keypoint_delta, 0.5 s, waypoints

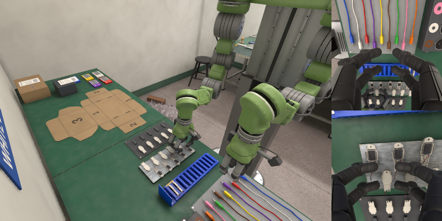R 87 612 563, 0 100 0, -77 0 -64, 25, tips 19 -21 131, 18 21 130, -18 20 130, -18 -20 131. L 224 473 338, 0 100 0, -75 0 -66, 18, tips 18 17 147, 18 -17 146, -18 -17 146, -18 17 146. Base. Camera 636, 1 59 81, 100 -2 0

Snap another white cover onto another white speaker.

R488501514465498520488498540t500507500i500491500m500493500r500509500 L500500500497500497503500503t500500500i500500500m500500500r500500500 B500500500
